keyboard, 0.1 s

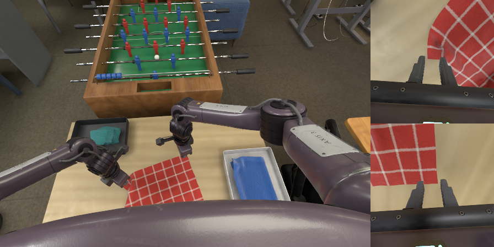R -11 754 313, 1 100 -4, -35 4 94, 30. L -261 754 188, 3 100 -2, 83 -4 -55, 26. Base. Camera 814, 0 85 53, 100 0 0

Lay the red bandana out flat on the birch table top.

R> f6 L> a1 f6 w1 q1 z3
